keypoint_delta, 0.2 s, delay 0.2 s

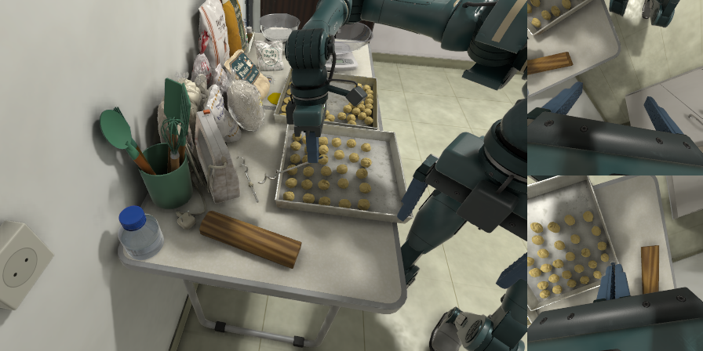R 108 433 467, 15 97 -19, -25 -15 -96, 4. L 228 314 195, 0 100 0, 69 0 -73, 110. Camera 1323, 1 73 69, 100 -1 0

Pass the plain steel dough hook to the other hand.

R518497509478498476489494485 L500500500
